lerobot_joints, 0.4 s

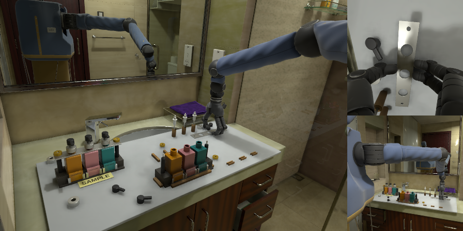R joints 94 51 -124 58 -64 18 -69, 853 -704 818, 0 0 -100, -99 17 0, 34, tips 0 -28 159, 15 28 160, -15 28 160. Torso joints 737. Base. Camera 192 242 1348, 67 -65 -37, -68 -73 6
{"j1.pos": 93.7, "j2.pos": 50.7, "j3.pos": -124.1, "j4.pos": 58.0, "j5.pos": -63.8, "j6.pos": 17.6, "j7.pos": -69.3, "grip.pos": 22, "thumb_x.pos": 0.0, "thumb_y.pos": -28.4, "thumb_z.pos": 158.8, "index_x.pos": 15.2, "index_y.pos": 28.1, "index_z.pos": 160.1, "middle_x.pos": -15.2, "middle_y.pos": 27.7, "middle_z.pos": 160.1, "t1.pos": 737.0, "forward.pos": 0.0, "left.pos": 0.0, "turn_left.pos": 0.0}

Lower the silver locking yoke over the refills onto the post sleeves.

{"j1.pos": 93.8, "j2.pos": 50.8, "j3.pos": -124.1, "j4.pos": 58.2, "j5.pos": -63.8, "j6.pos": 17.5, "j7.pos": -69.2, "grip.pos": 20, "thumb_x.pos": 0.0, "thumb_y.pos": -27.6, "thumb_z.pos": 157.2, "index_x.pos": 15.2, "index_y.pos": 25.4, "index_z.pos": 159.4, "middle_x.pos": -15.2, "middle_y.pos": 24.9, "middle_z.pos": 159.4, "t1.pos": 737.1, "forward.pos": 0.0, "left.pos": 0.0, "turn_left.pos": 0.0}
